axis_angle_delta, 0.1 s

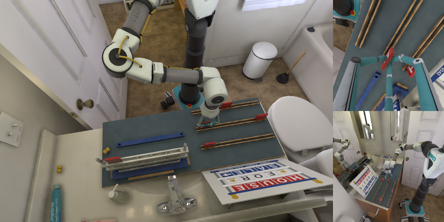R 463 -204 95, 0 0 -100, 96 -27 0, 2, tips 0 -10 198, 5 5 197, -3 5 197. Base. Camera 737 -507 945, -45 16 -88, 42 90 -5

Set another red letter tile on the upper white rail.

position: 0.1 -2.8 5.2; rotation: -0.19 0.98 0.12 0.1; gripper: 2.2; thumb: 0.0 2.2 -0.9; index: -1.9 -1.7 -1.1; middle: 1.8 -1.9 -1.1
base: 0.0 0.0 0.0
